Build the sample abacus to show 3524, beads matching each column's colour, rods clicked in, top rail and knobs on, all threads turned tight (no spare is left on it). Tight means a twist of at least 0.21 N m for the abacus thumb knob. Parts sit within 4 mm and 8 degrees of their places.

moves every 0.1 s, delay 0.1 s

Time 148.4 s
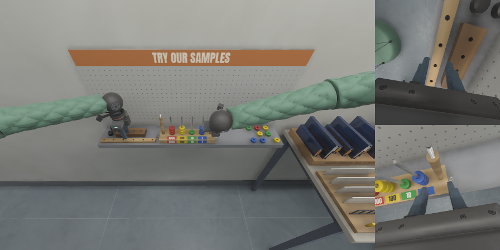C544 R528644391499582558600500501041e645548339 L414656392501600500499500600034e324572307 E500544

R556507501e536503463
R556511502e534503463
R556513503e531506463
R554514502e529514462
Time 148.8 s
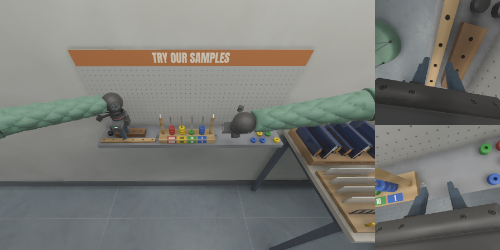C544 R554648393499582557600500501041e662548322 L414656392501600500499500600034e324572307 E500544

R555515502e529520459
R554514502e524514463
R549513502e517508470
R541510502e512503478
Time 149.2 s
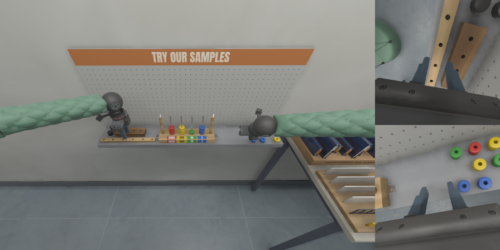C544 R576654394500582557600500501041e675553304 L414655392500600500499500600034e324572307 E500544

R527507501e507506486
R517504500e504507492
R507501499
R502499500
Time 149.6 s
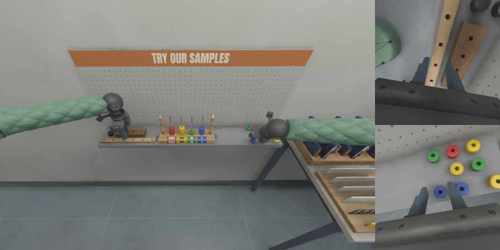C544 R589658395500582557600500501041e679556295 L414656393500600500499500600034e324572307 E500544

hold
hold
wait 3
R498498499
hold
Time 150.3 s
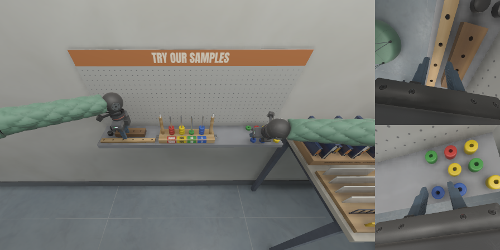C544 R590658395500582557600500501041e680556294 L414656393500600500499500600034e324572307 E500544

hold
hold
R499508499
R499517498
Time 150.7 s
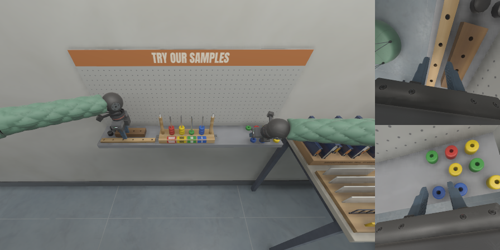C544 R590658395500582557600500501041e680556294 L414656393500600500499500600034e324572307 E500544

R500520498
R500514499
R500508499
hold
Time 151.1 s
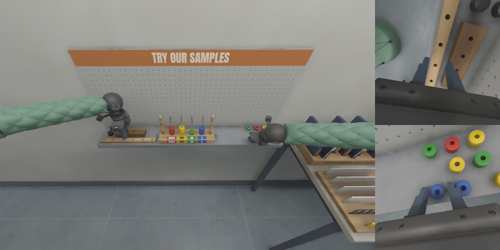C544 R590665395500582557600500501041e679559296 L414656393500600500499500600034e324572307 E500544

hold
R500498498500500500485
hold
hold
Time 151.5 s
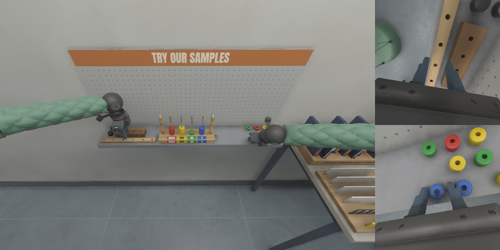C544 R590666395500582557600500501041e679560297 L414656393500600500499500600034e324572307 E500544

hold
hold
hold
R499497499500500500493
R499491499
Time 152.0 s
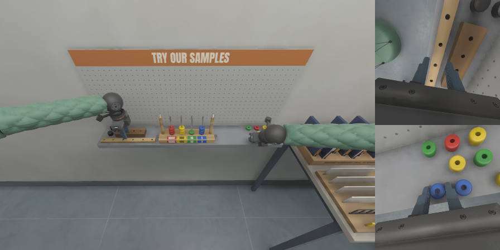C544 R590666395500582557600500501031e679560297 L414656393500600500499500600034e324572307 E500544

R498482499e498493504
R492470500e498489505
R483461502e495485511
R470461504e489487522
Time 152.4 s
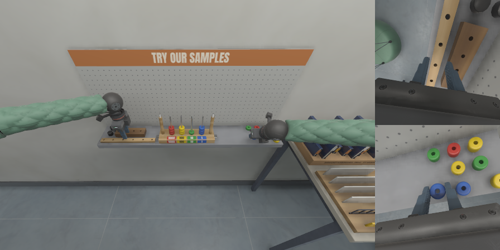C544 R587657395499582557600500501031e679557296 L414656393500600500499500600034e324572307 E500544

R460464505e483489531
R456468506e479489537
R454466506e476487539
R455467506e475488538
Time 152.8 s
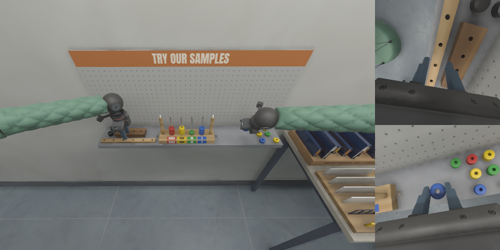C544 R572644398500582557600500501031e674553305 L414657393500600500499500600034e324572307 E500544

R454466505e472486539
R456466505e470485538
R455465505e468484538
R455469505e467485537
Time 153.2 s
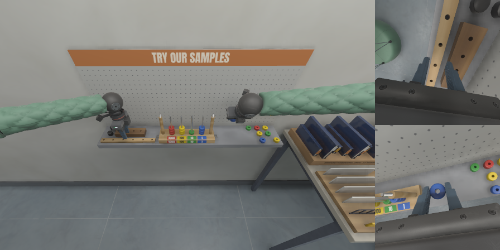C544 R553629400500582557600500501031e664545319 L414656392500600500499500600034e324572307 E500544

R454473505e464488537
R450481504e458492540
R449492503e456496540
R453502502
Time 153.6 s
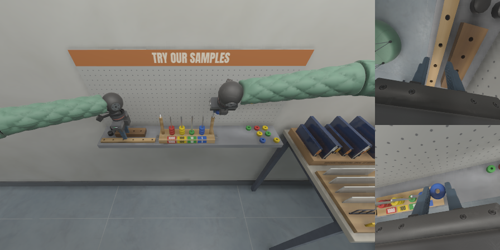C544 R532620403500582557600500501031e651540333 L414656392500600500499500600034e324572307 E500544

R463509500
R475510498
R485507498
R495503498
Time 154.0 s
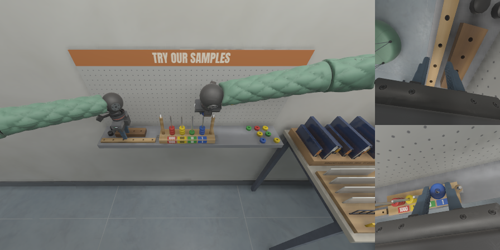C544 R518624403500582557600500501031e637541345 L414656392501600500499500600034e325572306 E500544

Re494501504
R501499499
hold
hold
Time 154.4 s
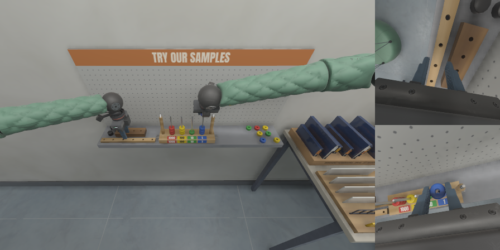C544 R517624403500582557600500501031e635541346 L414656392501600500499500600034e324572307 E500544

hold
R502499499
R503499499
hold
hold
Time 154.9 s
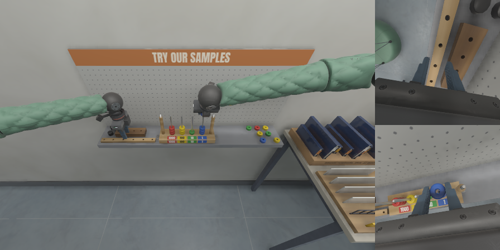C544 R517624403500582557600500501031e635541346 L414656392501600500499500600034e324572307 E500544

hold
R501503498
R501507498
R501510498
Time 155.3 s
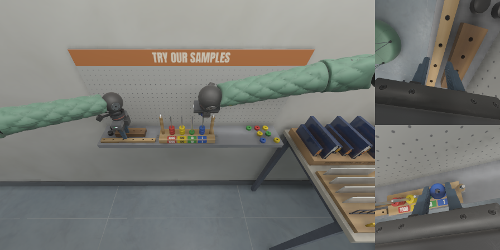C544 R517626403500582557600500501031e635542346 L414656392501600500499500600034e324572307 E500544

R501514499
R501523499e495516505
R501530499e494517506
R502533499e493519506
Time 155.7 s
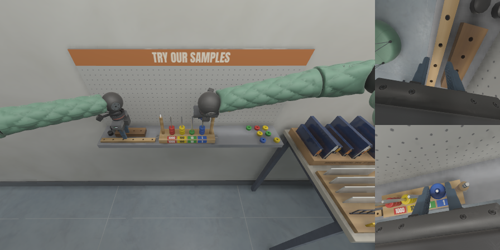C544 R517633403500582557600500501031e635546347 L414656392501600500499500600034e324572307 E500544

R501529499
R501523498
R501513499500500500510
R501505499
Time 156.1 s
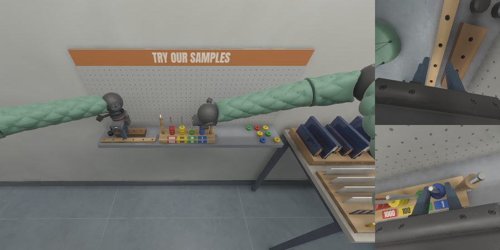C544 R517645403500582557600500501031e633553348 L414656392501600500499500600034e324572307 E500544

hold
hold
R501498498
R501495492
R501491484e501497500
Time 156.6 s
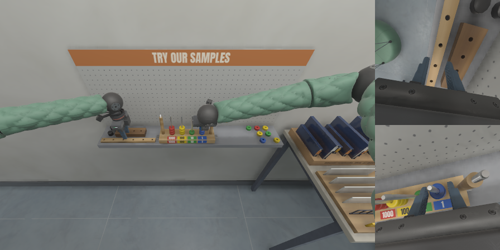C544 R517646403500582557600500501041e633554348 L414656392501600500499500600034e324572307 E500544

R503486476e504495497
R509483471e509494493
R525487478e522494484
R540494489e535497474
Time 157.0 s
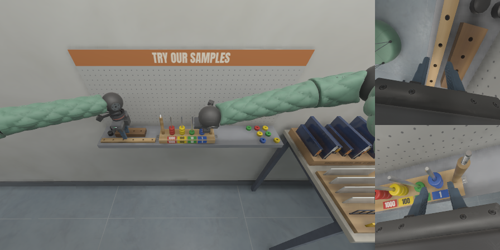C544 R519641394500582557600500501041e636552346 L414656392501600500499500600034e325572306 E500544

R552498498e540497467
R556503503e540501464
R555505509e536501465
R553509514e531501468
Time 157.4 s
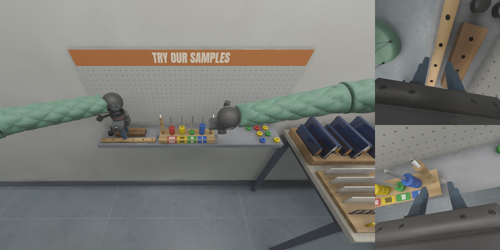C544 R538640392500582557600500501041e652550333 L414656392501600500499500600034e324572307 E500544

R550512520e523502474
R548516524e519505478
R547516525e513506483
R547516525e513505484
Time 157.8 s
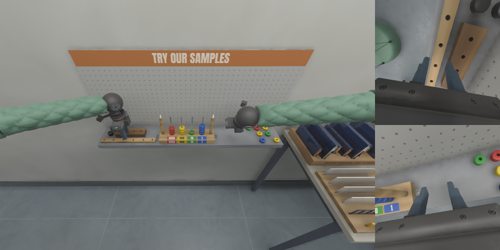C544 R559646401500582557600500501041e664551320 L414656392500600500499500600034e324572307 E500544

R547516525e510505487
R546517524e508506491
R541514522e505505495
R535511519e502503498
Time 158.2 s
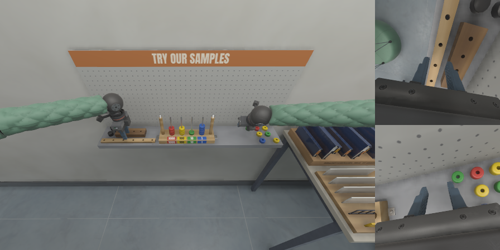C544 R578654412500582557600500501041e670553312 L414657392500600500499500600034e324572307 E500544

R525507513e499502501
R515504507e498501504
R506501502
hold
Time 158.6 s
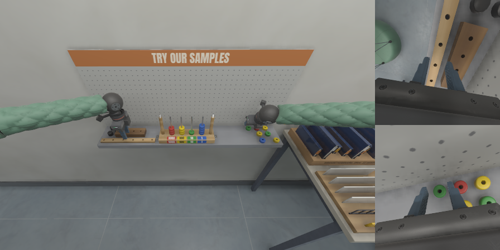C544 R589658418499582557600500501041e671553309 L414656392500600500499500600034e324572307 E500544

hold
hold
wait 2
R499498499
R498498499
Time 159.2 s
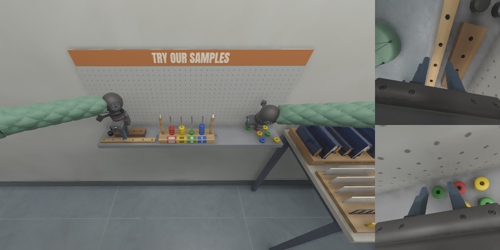C544 R590658418500582557600500501041e671553309 L414656392500600500499500600034e324572307 E500544

hold
R499499499
hold
hold
R500508499
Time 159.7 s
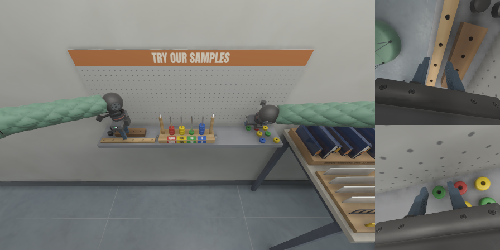C544 R589658418500582557600500501041e671553310 L414656392500600500499500600034e324572307 E500544

R500516499
R500519499
R500515500e492508511
R500509499e494504509
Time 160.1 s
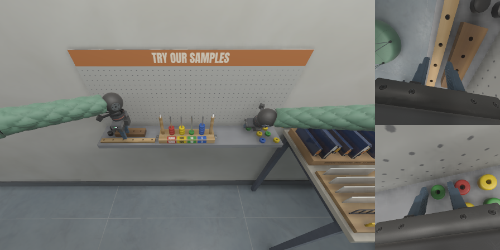C544 R589665419500582557600500501041e670556311 L414656392500600500499500600034e324572307 E500544

Re495502507
hold
R500498498501500500485
hold
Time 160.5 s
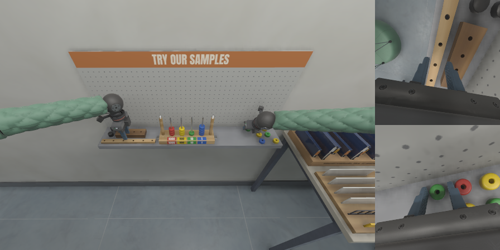C544 R590668419500582557600500501041e670559312 L414658392500600500499500600034e324572307 E500544

hold
R500498500
hold
hold
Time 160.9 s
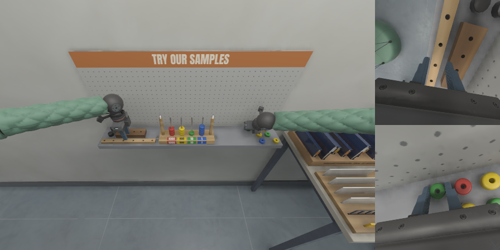C544 R590668418500582558600500501031e670559311 L414658392500600500499500600034e324573307 E500544

R500497499500500500492
R500490499
R499481498e497491505
R492469496
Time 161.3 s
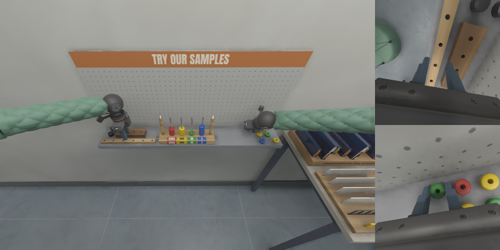C544 R590666418500582558600500501031e670559311 L414657392500600500499500600034e324572307 E500544

R482461494
R469459491e492486512 Le504500506
R459464488e486486520
R454466488e484488523
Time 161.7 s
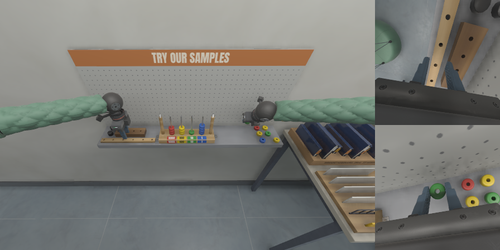C544 R583651417500582558600500501031e670551311 L414656392500600500499500600034e324572307 E500544

R454467488e482490524
R455468487e480488525
R455467487e477487527
R455465487e478485526
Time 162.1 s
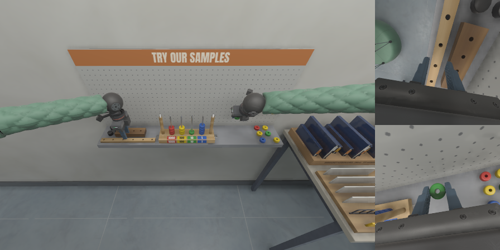C544 R561636411500582558600500501031e665546318 L414656392500600500499500600034e324572307 E500544

R456467487e475486527
R455470488e472487529
R451472488e467487532
R450483490e464492534
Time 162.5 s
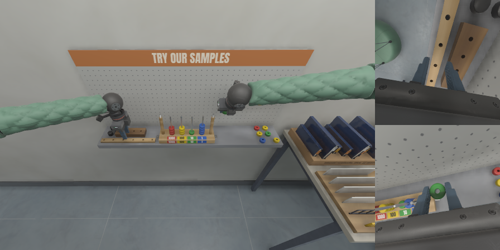C544 R542623406500582558600500501031e656539328 L414656392500600500499500600034e324572307 E500544

R446492492e457497538
R446500495e452502539
R446506496e450506538
R452509497e456509532
